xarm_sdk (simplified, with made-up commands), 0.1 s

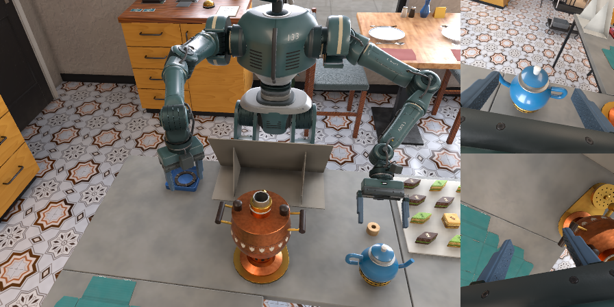R 645 -202 327, 0 -1 -100, -62 78 0, 74. L 607 350 183, 90 -1 -43, -1 -100 1, 110. Base. Camera 1330 74 1024, -75 -16 -64, -16 99 -5
right.set_servo_cartesian([645.3, -202.2, 326.6, -179.8, -0.4, -141.5])
right.set_gripper_position(576)
left.set_servo_cartesian([606.8, 349.8, 183.3, 178.4, -64.6, 1.0])
left.set_gripper_position(850)
base.move(0.0, 0.0, 0.0)

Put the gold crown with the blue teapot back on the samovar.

right.set_servo_cartesian([645.3, -202.5, 326.5, -179.8, -0.4, -141.5])
left.set_servo_cartesian([606.8, 349.8, 160.3, 178.4, -64.5, 0.9])
base.move(0.0, 0.1, 0.0)
